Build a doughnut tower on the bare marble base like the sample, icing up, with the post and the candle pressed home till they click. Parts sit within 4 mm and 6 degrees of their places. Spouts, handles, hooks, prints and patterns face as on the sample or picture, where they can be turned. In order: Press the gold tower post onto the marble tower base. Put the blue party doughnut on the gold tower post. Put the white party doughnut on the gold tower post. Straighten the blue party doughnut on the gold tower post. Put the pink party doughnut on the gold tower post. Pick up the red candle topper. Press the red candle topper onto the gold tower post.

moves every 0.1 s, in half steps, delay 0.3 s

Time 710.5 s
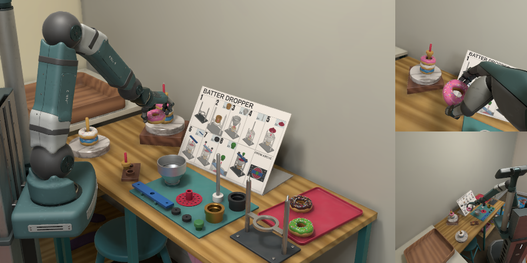C524 R458690706490590542579482558066t516506624i521586625m504588625e411590605

R398500556496478505500
R396502557496478505500
R396502557496478505500
R396506557496480505500
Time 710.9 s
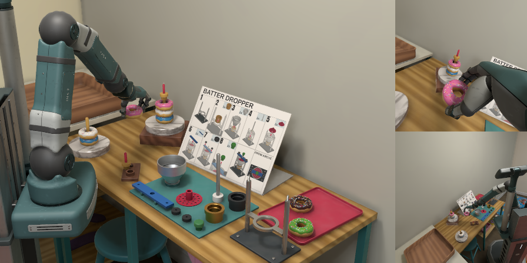C524 R434690719479591536568487572066t516506624i521586625m504588625e407591610

R396508557496480505500
R396514557494482504500
R401520552494484504500
R411528547496486505500
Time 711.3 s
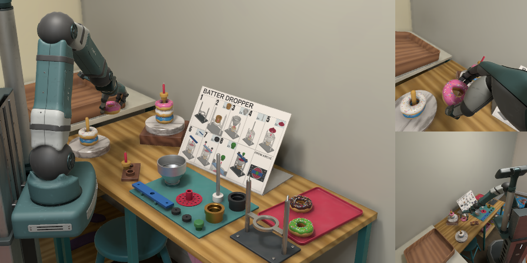C524 R413691730471591529557492582066t516506624i521586625m504588625e404594618

R432534535497490503500
R458536518499494502500
R481526507
R492512499
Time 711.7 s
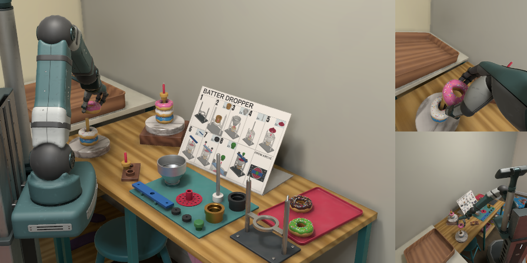C524 R396696740466591522548497588066t516506624i521586625m504588625e401598628

hold
hold
R501500498
Rt499501500
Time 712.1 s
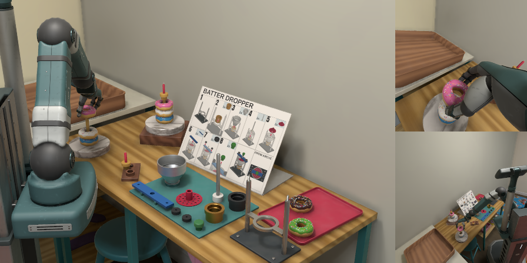C524 R393699741465591522547497588066t516506624i521586625m504588625e400600631

hold
R502500501
R501500504t500501500
hold
hold
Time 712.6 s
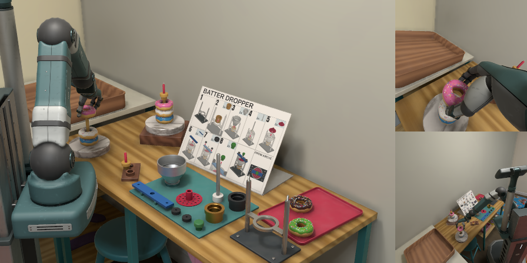C524 R393700741465591522547497588066t515506624i521586625m504588625e400600631

Rt501501500
hold
R501506496
R499516496501498498500
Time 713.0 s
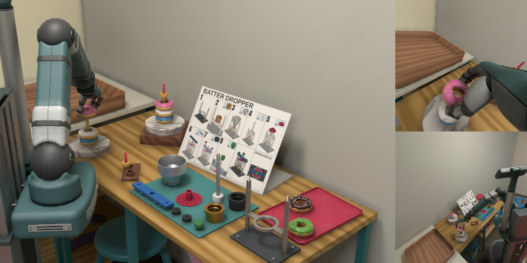C524 R393700742465591522547497588066t515506624i521586625m504588625e400600632

R497530495
R497546495
R499554496
R501548496
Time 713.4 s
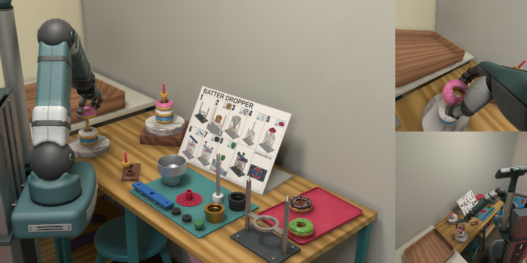C524 R393703742466591522547496588066t515506624i521586625m504588625e400601633

R501536498
R501526498
R501520498
hold
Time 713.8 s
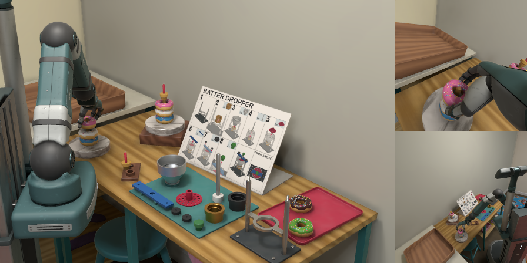C524 R393712742466591522546496588066t515506624i521586625m504588625e400605638

hold
hold
hold
hold
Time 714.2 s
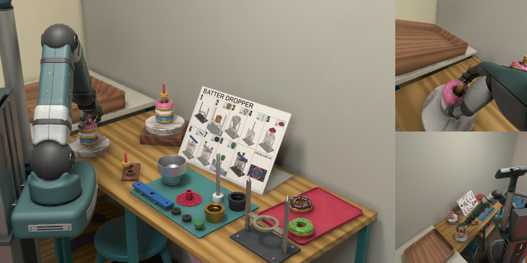C524 R393715742466591522546496588066t515506624i521586625m504588625e400606640

Rt500501500i500499500
Rt500498500i500502500m500502500
Rt500496500i500504500m500504500
Rt500492500i500509500m500508500
Rm500506500
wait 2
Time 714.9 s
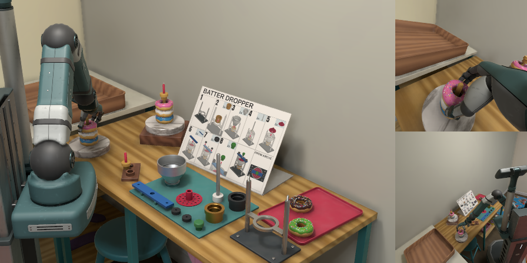C524 R393715742466591522546496588071t515503624i521589625m504591625e400606640

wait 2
R501486498t500511500i500489500m500491500
R501466496t500514500i500487500m500488500
R502442494t500513500i500487500m500488500
R509430486497500497500t500502500i500499500m500499500
